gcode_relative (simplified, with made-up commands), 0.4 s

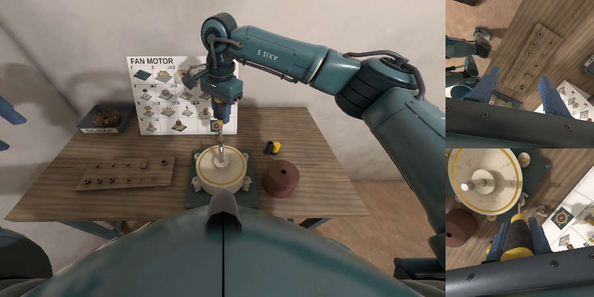R 488 5 190, -2 -1 -100, 68 73 -2, 29. L 310 390 299, 1 0 -100, 94 34 1, 62. Base. Head 0 50. Camera 105 0 493, 64 0 -76, 0 -100 0

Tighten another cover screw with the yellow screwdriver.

T1 G91 G1 X-0.6 Y-0.3 Z-0.1 A0.0 B-0.4 C-31.2 S0.4
